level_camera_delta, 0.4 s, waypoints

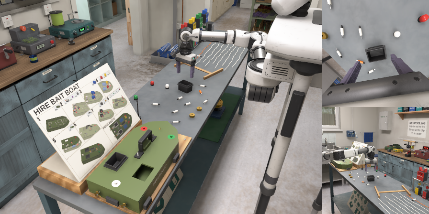R 125 676 1383, 0 100 0, -72 1 70, 86. Base. Camera 790, -1 55 84, 100 2 0

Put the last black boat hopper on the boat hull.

R503500508500501500500 B500500500
